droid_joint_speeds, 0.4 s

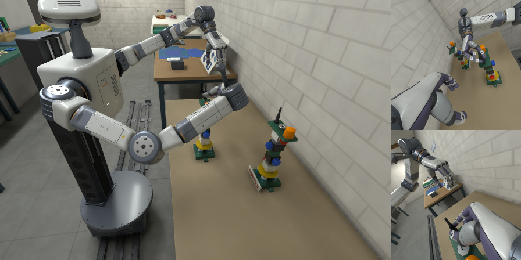R joints 73 17 -46 64 119 -88 10, 547 12 298, -75 45 -49, 51 86 0, 1, tips 16 36 124, 16 58 125, 7 45 62, -10 43 55, -22 42 51. L joints 109 50 -79 91 105 -78 0, 563 194 366, -1 -1 -100, -69 72 0, 60, tips 15 -9 125, 24 -84 125, 7 -84 125, -10 -40 66, -22 -39 60. Torso joints 578. Base. Camera 576 -763 669, -8 81 -59, 99 11 3

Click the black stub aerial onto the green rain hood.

[-0.04, 0.01, -0.01, 0.01, -0.02, 0.01, -0.03, 1.00, 0.000, 0.000, 0.000, 0.000, 0.000, 0.000, 0.000, 0.000, 0.000, 0.000, 0.000, 0.000, 0.000, 0.000, 0.000, 0.00, 0.00, 0.00, 0.00, 0.00, 0.00, 0.00, 0.38, 0.000, 0.000, 0.000, 0.000, 0.000, 0.000, 0.000, 0.000, 0.000, 0.000, 0.000, 0.000, 0.000, 0.000, 0.000, 0.000, 0.000, 0.000, 0.000]
